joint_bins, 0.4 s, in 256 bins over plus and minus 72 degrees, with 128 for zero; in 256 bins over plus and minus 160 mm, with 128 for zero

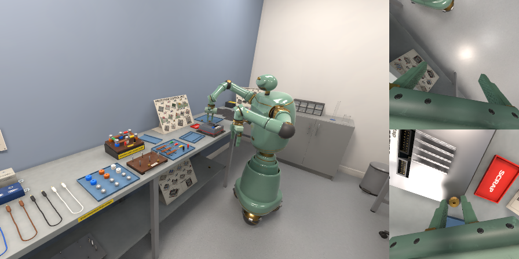R joints 132 38 -130 104 130 -78 172, 520 -219 81, 1 0 -100, 99 -12 1, 28. L joints 100 72 -78 121 136 -121 92, 433 331 123, 1 0 -100, -1 100 0, 110. Torso joints 230. Base. Camera 817 1422 627, -9 -93 -37, -100 7 7

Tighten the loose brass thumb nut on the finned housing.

119 133 142 128 124 116 68 66 128 128 128 128 128 128 128 255 128 128 128 128
